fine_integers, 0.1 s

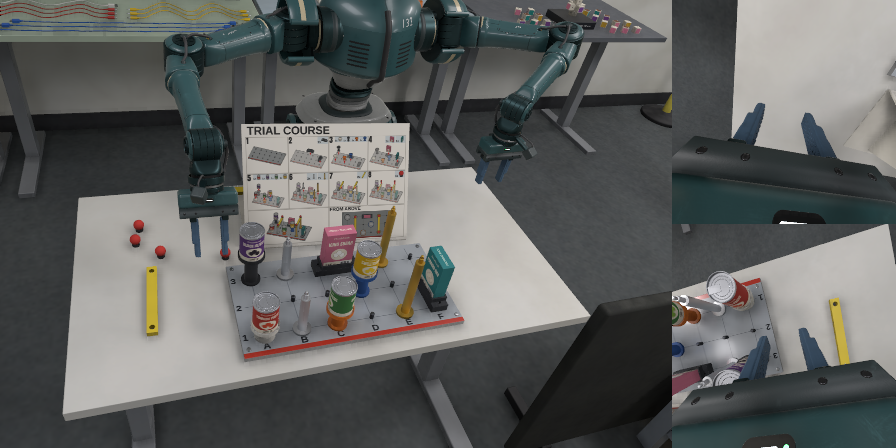R 577 -502 167, 41 -1 -91, -4 -100 0, 41. L 402 254 140, -1 0 -100, 1 -100 0, 52. Base. Camera 1367 -590 934, -70 31 -65, 30 95 12
57682,-50215,16717,30661,-621,6539,4138,40237,25450,13998,-31397,-199,98,5235,0,0,0

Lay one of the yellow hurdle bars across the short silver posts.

56518,-54168,13516,30642,-641,6540,4138,40245,25444,14004,-31397,-198,99,5235,1,-20,0
